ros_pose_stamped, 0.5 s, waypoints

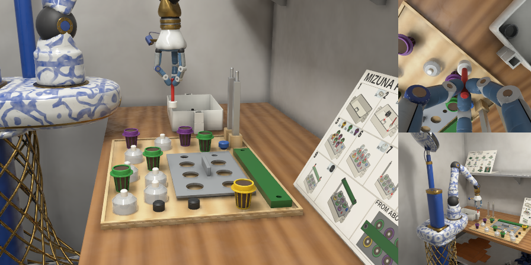R 385 -59 187, 2 0 -100, 98 20 2, 5, tips 0 -10 146, 9 5 146, -9 5 146. Base. Camera 278 -1319 394, 14 95 -28, 99 -15 0
pose: {position: {x: 0.3851, y: -0.0592, z: 0.1869}, orientation: {x: 0.632, y: 0.775, z: 0.005, w: 0.008}}
gripper: {position: 0.0046}
thumb: {thumb_x: 0.0000, thumb_y: -0.0103, thumb_z: 0.1460}
index: {index_x: 0.0092, index_y: 0.0050, index_z: 0.1463}
middle: {middle_x: -0.0089, middle_y: 0.0048, middle_z: 0.1465}
base: {forward: 0.0000, left: 0.0000, turn_left: 0.000}

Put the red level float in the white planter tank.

pose: {position: {x: 0.4180, y: 0.0269, z: 0.2469}, orientation: {x: 0.573, y: 0.819, z: 0.003, w: 0.006}}
gripper: {position: 0.0000}
thumb: {thumb_x: 0.0000, thumb_y: -0.0009, thumb_z: 0.1415}
index: {index_x: -0.0040, index_y: -0.0023, index_z: 0.1381}
middle: {middle_x: 0.0043, middle_y: -0.0025, middle_z: 0.1382}
base: {forward: 0.0000, left: 0.0000, turn_left: 0.001}
